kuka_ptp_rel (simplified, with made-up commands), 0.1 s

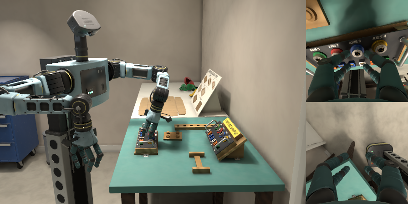R joints 102 93 -106 122 87 -87 -145, 364 -390 111, 0 0 -100, -99 11 0, 38, tips 18 -27 131, 19 27 131, -19 26 131, -19 -26 131. L joints 83 31 -96 100 -80 84 -11, 379 65 59, -31 -6 -95, 19 -98 0, 30, tips 19 23 131, 19 -23 131, -19 -23 131, -19 23 131. Torso joints 717. Base. Camera 951 -1045 561, -42 87 -26, 90 43 -3

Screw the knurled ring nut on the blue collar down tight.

R: GRIP(37.8)
L: PTP_REL {A1 0.41, A2 2.22, A3 -0.75, A4 2.60, A5 -1.38, A6 -4.11, A7 11.84}
L: GRIP(29.7)
